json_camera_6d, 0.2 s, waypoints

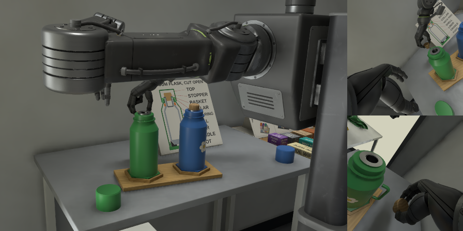R -113 -10 1208, -3 96 26, -96 4 -27, 27, tips 13 17 105, 20 56 105, 5 57 106, -8 34 50, -18 34 45. L -184 -45 922, -3 97 26, 41 25 -88, 59, tips 13 -4 105, 20 -75 106, 5 -75 106, -8 -34 55, -18 -33 50. Base. Camera 501, 3 -97 -26
{"right": {"position": [-0.113, -0.010, 1.208], "rotation": [0.275, 0.260, -0.926, -0.961, 0.044, -0.273], "gripper": 0.027, "thumb": [0.013, 0.017, 0.105], "index": [0.020, 0.056, 0.105], "middle": [0.005, 0.057, 0.106], "ring": [-0.008, 0.034, 0.050], "little": [-0.018, 0.034, 0.045]}, "left": {"position": [-0.184, -0.045, 0.922], "rotation": [0.911, -0.083, 0.404, 0.411, 0.245, -0.878], "gripper": 0.059, "thumb": [0.013, -0.004, 0.105], "index": [0.020, -0.075, 0.106], "middle": [0.005, -0.075, 0.106], "ring": [-0.008, -0.034, 0.055], "little": [-0.018, -0.033, 0.050]}, "base": [0.000, 0.000, 0.000]}

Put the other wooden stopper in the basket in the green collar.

{"right": {"position": [-0.101, -0.067, 1.110], "rotation": [0.275, 0.256, -0.927, -0.961, 0.045, -0.273], "gripper": 0.012, "thumb": [0.013, 0.033, 0.101], "index": [0.019, 0.049, 0.103], "middle": [0.004, 0.048, 0.103], "ring": [-0.008, 0.035, 0.048], "little": [-0.018, 0.035, 0.043]}, "left": {"position": [-0.184, -0.046, 0.922], "rotation": [0.911, -0.083, 0.404, 0.411, 0.246, -0.878], "gripper": 0.059, "thumb": [0.013, -0.003, 0.105], "index": [0.020, -0.075, 0.106], "middle": [0.005, -0.075, 0.106], "ring": [-0.008, -0.034, 0.055], "little": [-0.018, -0.033, 0.050]}, "base": [0.000, 0.000, 0.001]}
